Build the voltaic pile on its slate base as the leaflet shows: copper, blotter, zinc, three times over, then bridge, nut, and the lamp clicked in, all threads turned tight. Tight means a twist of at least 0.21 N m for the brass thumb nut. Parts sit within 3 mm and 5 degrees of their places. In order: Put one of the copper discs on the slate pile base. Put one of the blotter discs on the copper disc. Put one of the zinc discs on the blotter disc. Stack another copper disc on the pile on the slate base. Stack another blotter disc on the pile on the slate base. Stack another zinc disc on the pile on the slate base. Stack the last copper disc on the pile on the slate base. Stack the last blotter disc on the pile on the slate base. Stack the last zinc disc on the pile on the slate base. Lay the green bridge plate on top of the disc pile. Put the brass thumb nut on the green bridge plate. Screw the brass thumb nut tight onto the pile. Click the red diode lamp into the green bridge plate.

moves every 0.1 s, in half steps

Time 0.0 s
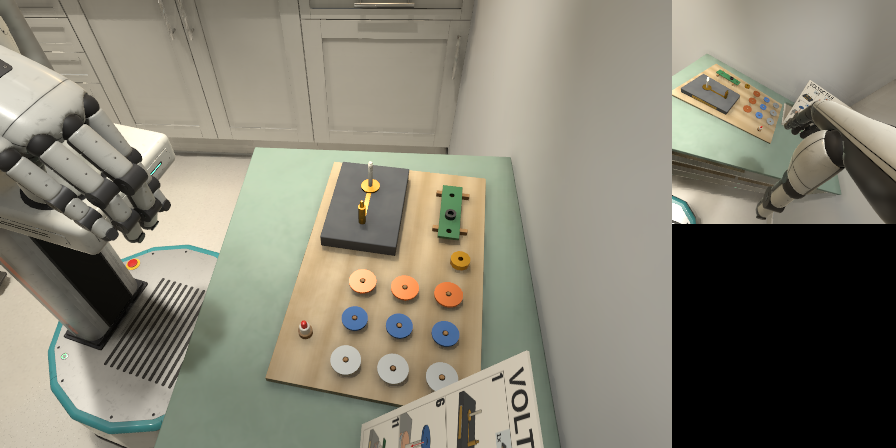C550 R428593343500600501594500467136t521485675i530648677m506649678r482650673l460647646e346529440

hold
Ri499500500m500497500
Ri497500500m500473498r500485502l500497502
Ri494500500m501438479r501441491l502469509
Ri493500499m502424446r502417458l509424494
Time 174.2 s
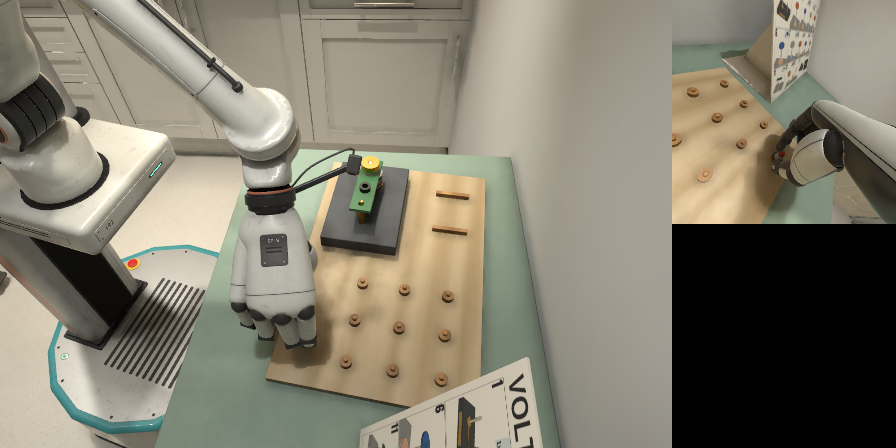C550 R480659335500600500505500400003t521550677i529586678m503561605r486557594l470556585e394536402

Ri501496500
Ri501496500m499501500
Ri499496500m501500500
Rt500501499i497500499m502500500
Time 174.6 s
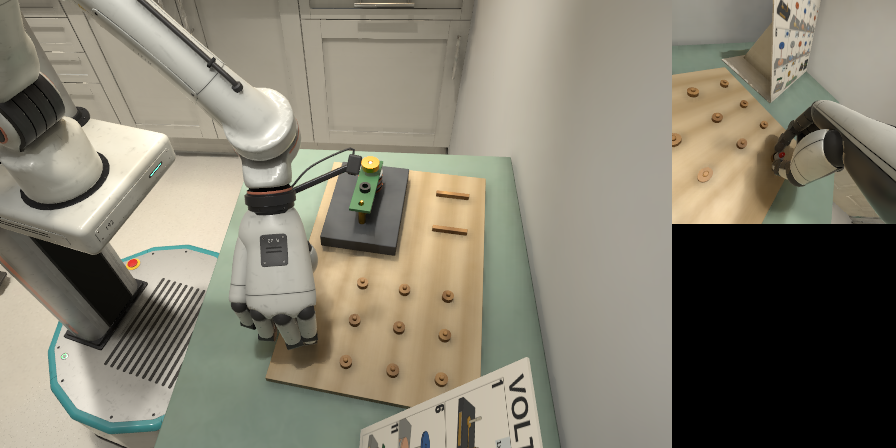C550 R480659335500600500505500400002t521549677i531583679m502562605r486557594l470556585e394536402

Rt500506498i496496498m503500499r500500498l500500499
Rt501510497i498493497m503499495r500500496l500500496
Ri499492497r500500496l501500496
Ri499492497m502500495r500500496l501501496
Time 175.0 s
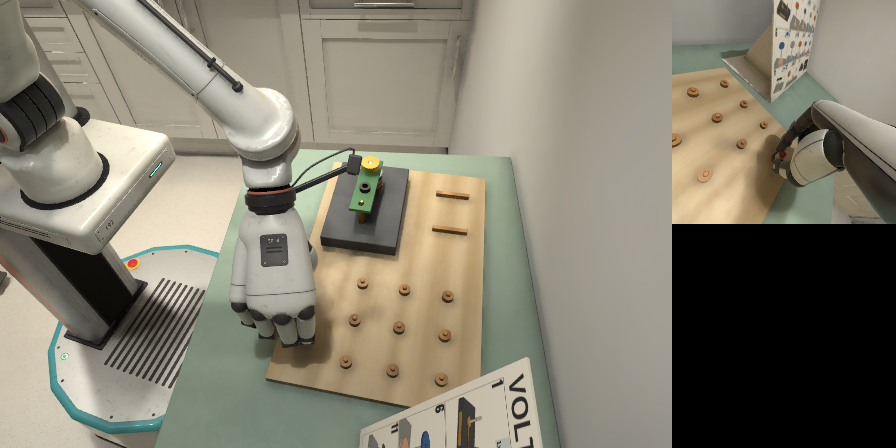C550 R480659335500600500505500400000t521551676i527583678m506561601r486557591l470556582e394536402

Rt500508498m501500495r500500496l501501496
Ri499492498m501500496r500500496
Rm501500496r500501496l500501497
Ri499491497m501500496r500501496l500501497
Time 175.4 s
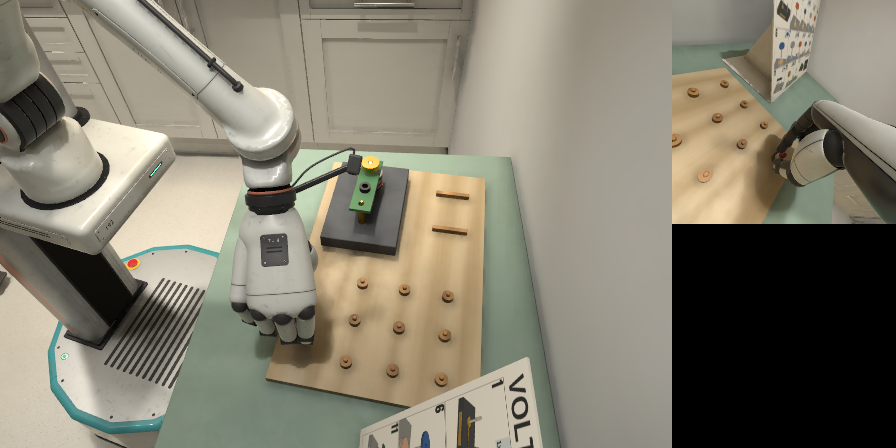C550 R480659335500600500505500400000t521551676i525583678m508561596r486557586l470557577e394536402

R497494500t500509498i500490497m501500496r499501496l500501497
R497490500t500510497i501489496m501501496r499501496l500501497
R497484500t500512497i501488496l500501497
R499478502500498500500t499511497m500502498r500502498l500501498
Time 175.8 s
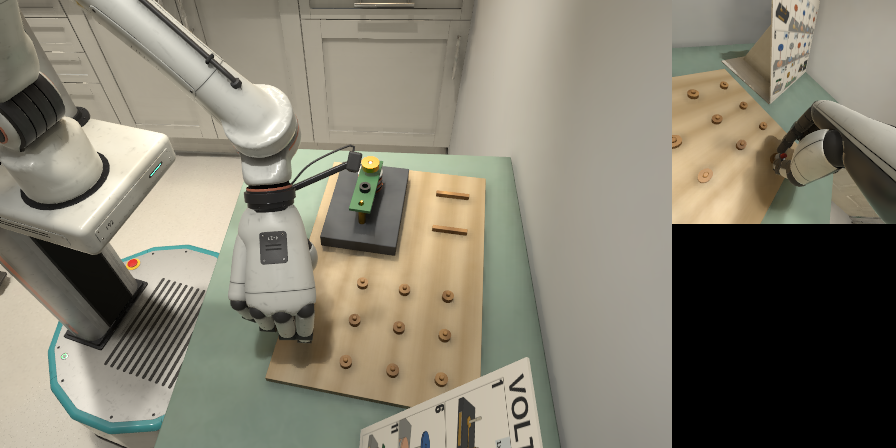C550 R480657335500600500505500400000t520551676i524582678m509562591r486558581l469559573e394536403

R501460506500486500500m500502498
R505442516500472500500
R513430539500466500500r499502499
R526428563500464500500
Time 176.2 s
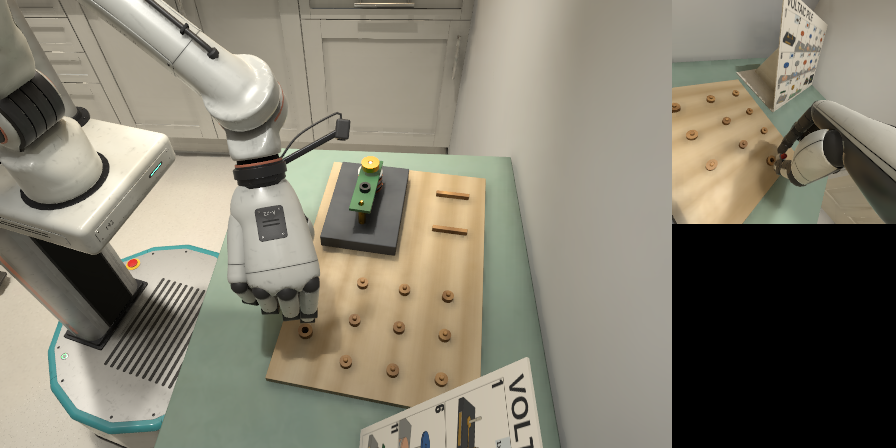C550 R482646339500600500522500403001t518551676i524582678m509564589r486560580l469559572e386532406

R534440582500466500500
R539458593502466501500
R541474597503466500500
R543480601503464500500t500511496
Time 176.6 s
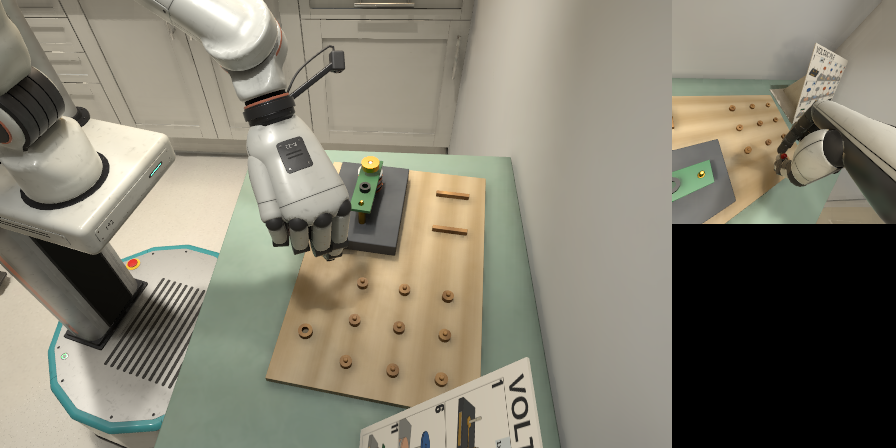C550 R489637355500600499544499410001t518551676i524582678m509564589r485561580l469559572e379529412

R540488601503466500500
R541494599503466500500
R541500599503464500500
R539504593503468500500
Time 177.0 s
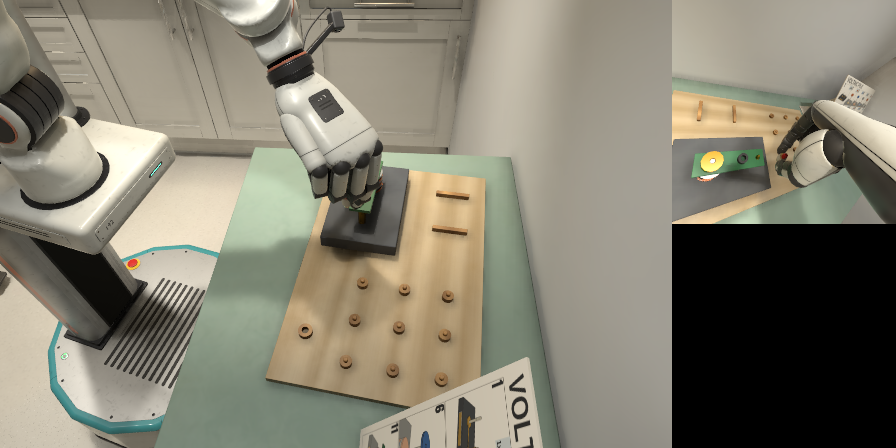C550 R500634380499600499568499427000t515551675i524582678m509564589r485561580l469559572e379529415

R530506574503480500500
R521506552
R511502525
hold
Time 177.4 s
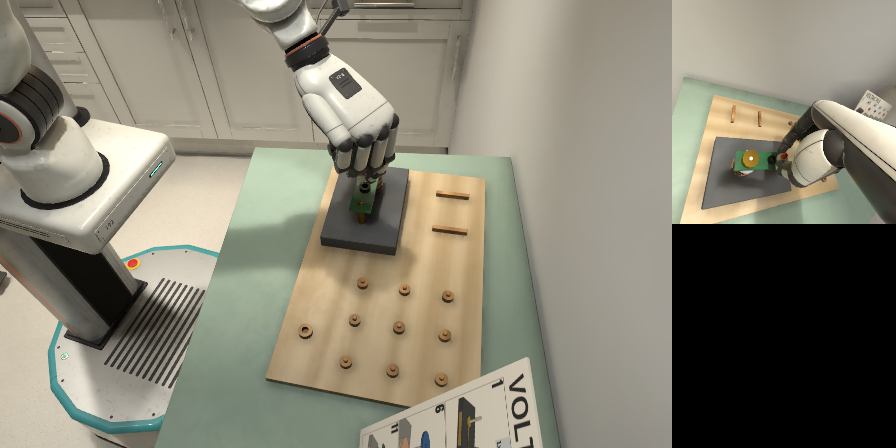C550 R505635392499600499574500433000t515551675i524582678m509564589r485561580l469559572e382530417

hold
hold
R497498500501500498500
hold
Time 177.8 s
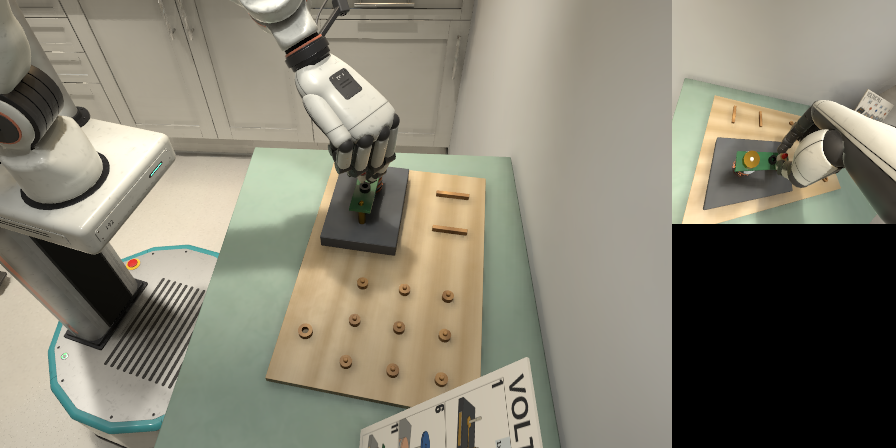C550 R505636392500600500574500433000t515551675i524582678m509564589r485561580l469559572e382530417

hold
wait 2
R502506501
R506512502
R504512501
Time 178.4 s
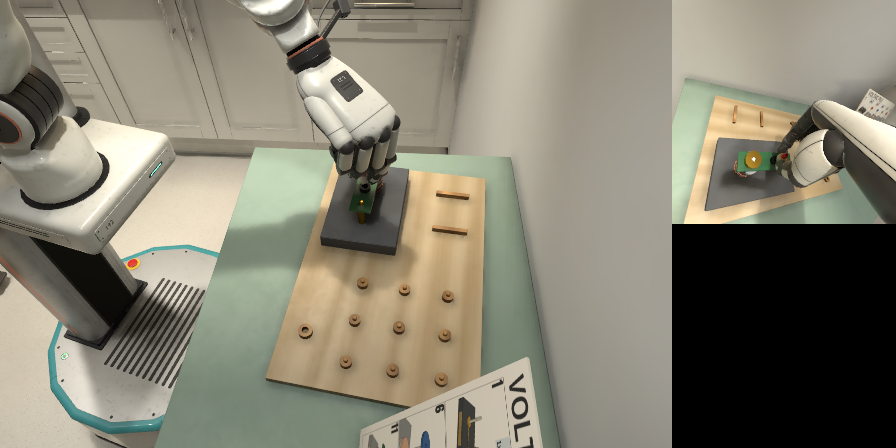C550 R506637392500600500574500433000t515551675i524582678m509564589r485561580l469559572e383530417

R500508500
R497506500
R497506500
R497504500
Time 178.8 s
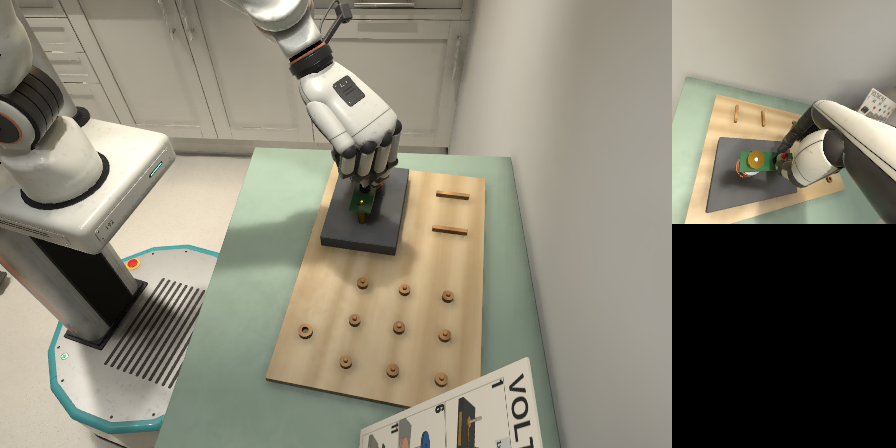C550 R506639393500600500574500433000t515551675i524582678m509564589r485561580l469559572e384530417

R497504498
hold
hold
R497498500
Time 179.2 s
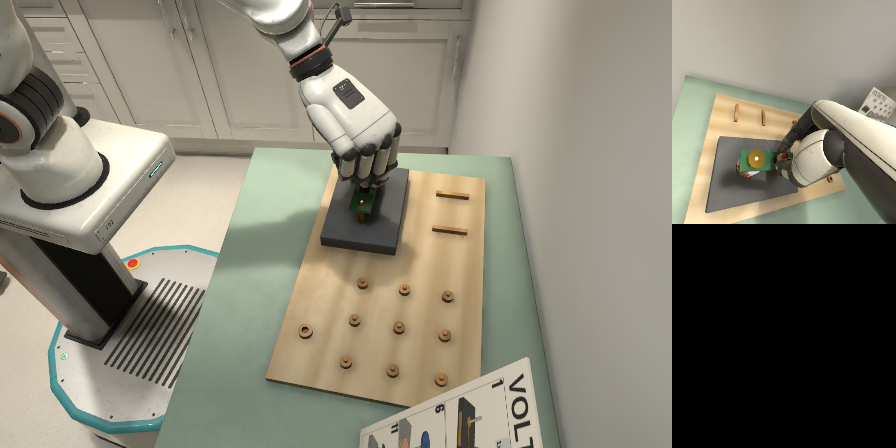C550 R506640392500600500574500433000t515551675i524582678m509564589r485561580l469559572e384531417

hold
Rt504513497i502485495m500500501
R498502499t505523492i503476490r500500501l501500501
R498508499t506528490i504471488
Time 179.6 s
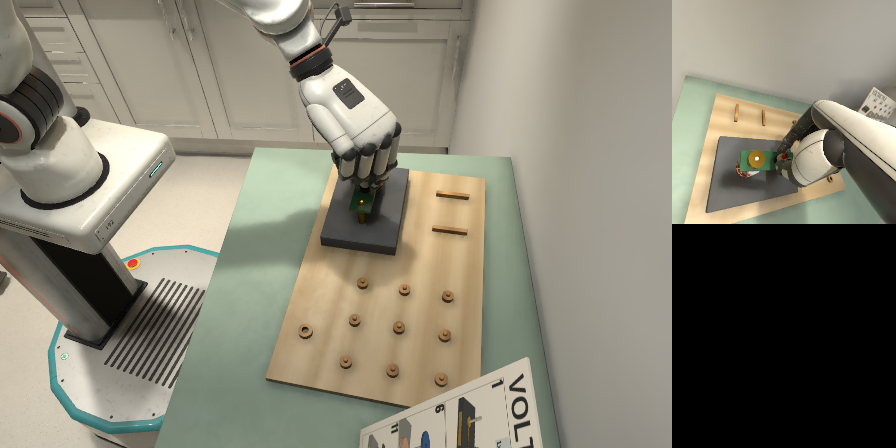C550 R506640392500600500574500433000t514552675i523581677m509564589r485561580l469559572e384531417

R497514500t507529489i505471487r500500499
R497516500l500500499
R496520499i503474488m500500499
R494524498
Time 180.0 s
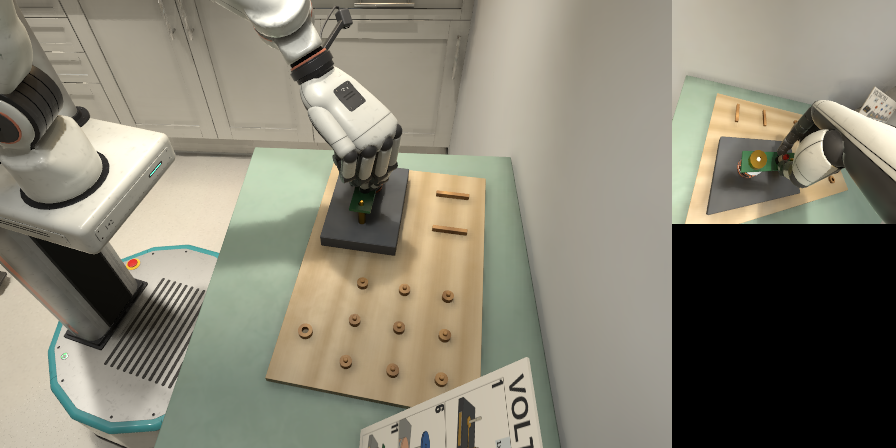C550 R506641393501600500574499433000t510552675i523579677m509564590r485561579l468559572e385531417

hold
Rt513529490i503475489
hold
hold
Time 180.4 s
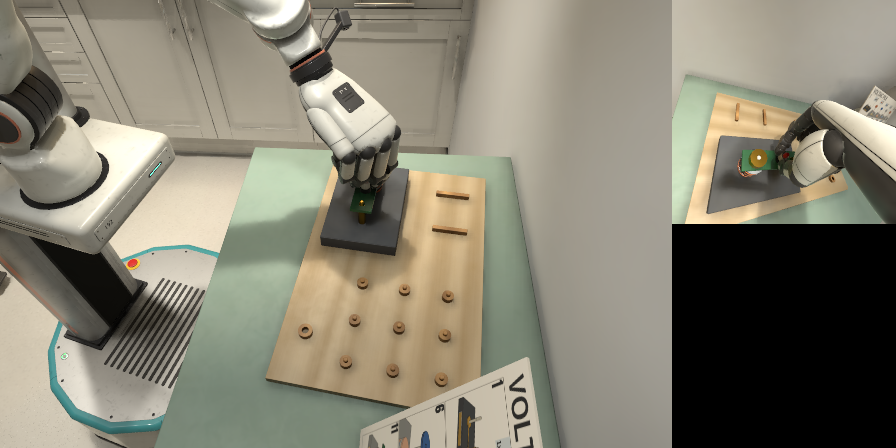C550 R506642393501600500574499433000t511554674i529577676m509564589r485561579l468559572e385531417

R497508498
R497498493
R503490492i499494497
R505488494t512522492
